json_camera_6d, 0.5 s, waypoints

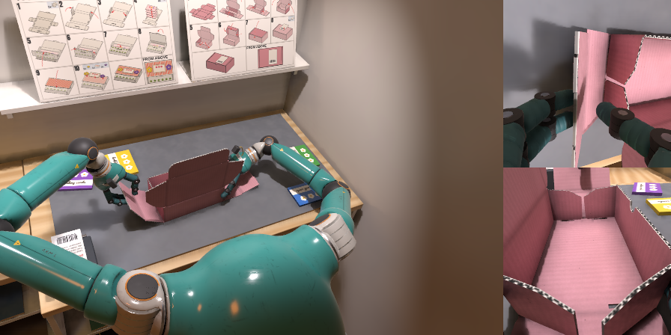R -135 41 1339, -84 51 -15, -50 -65 58, 126, tips 0 -83 141, 12 78 144, -12 78 145. L -375 84 1168, 24 53 81, 83 -55 12, 18, tips 0 17 145, 12 -18 146, -12 -18 146. Base. Camera 1024, 13 -71 -69
{"right": {"position": [-0.135, 0.041, 1.339], "rotation": [-0.197, -0.563, -0.803, -0.498, -0.648, 0.577], "gripper": 0.126, "thumb": [0.000, -0.083, 0.141], "index": [0.012, 0.078, 0.144], "middle": [-0.012, 0.078, 0.145]}, "left": {"position": [-0.375, 0.084, 1.168], "rotation": [-0.509, -0.643, 0.572, 0.827, -0.550, 0.118], "gripper": 0.018, "thumb": [0.000, 0.017, 0.145], "index": [0.012, -0.018, 0.146], "middle": [-0.012, -0.018, 0.146]}, "base": [0.000, 0.000, 0.000]}

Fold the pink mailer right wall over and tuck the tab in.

{"right": {"position": [-0.136, 0.042, 1.339], "rotation": [-0.198, -0.563, -0.802, -0.497, -0.648, 0.577], "gripper": 0.126, "thumb": [0.000, -0.078, 0.143], "index": [0.012, 0.077, 0.145], "middle": [-0.012, 0.075, 0.146]}, "left": {"position": [-0.420, 0.092, 1.135], "rotation": [-0.510, -0.638, 0.577, 0.747, -0.661, -0.071], "gripper": 0.050, "thumb": [0.000, 0.034, 0.145], "index": [0.012, -0.033, 0.146], "middle": [-0.012, -0.033, 0.146]}, "base": [0.000, 0.000, 0.000]}
